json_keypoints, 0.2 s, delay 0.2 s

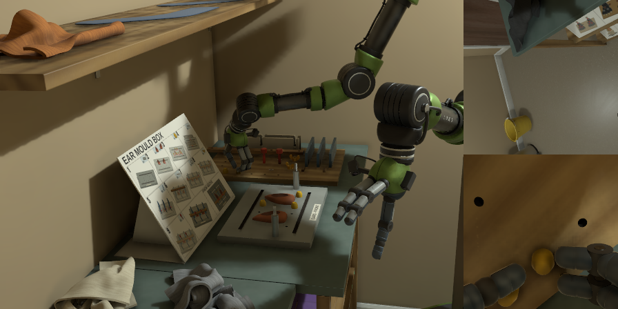R 579 -444 29, 0 0 -100, -28 96 0, 22, tips 0 -20 130, 12 19 131, -12 19 131. L 683 497 234, 66 30 -69, -63 -29 -72, 126, tips 0 75 145, 12 -74 147, -12 -74 147. Base. Camera 1176 1286 690, -30 -90 -31, -94 33 -5
{"right": {"points": [579.3, -444.1, 149.1, 585.2, -464.3, 29.1, 573.7, -424.2, 29.1], "thumb": [0.0, -19.8, 130.0], "index": [11.5, 18.7, 131.0], "middle": [-11.5, 19.2, 130.9]}, "left": {"points": [604.4, 460.6, 316.7, 637.2, 475.8, 180.9, 728.8, 518.2, 286.5], "thumb": [0.0, 75.2, 145.4], "index": [11.5, -74.1, 146.5], "middle": [-11.5, -74.1, 146.5]}, "base": [0.0, 0.0, 0.000]}

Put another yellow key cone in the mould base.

{"right": {"points": [579.3, -443.7, 137.6, 585.4, -463.9, 17.7, 573.9, -423.9, 17.6], "thumb": [0.0, -20.2, 129.2], "index": [11.5, 18.4, 130.9], "middle": [-11.5, 18.9, 130.8]}}
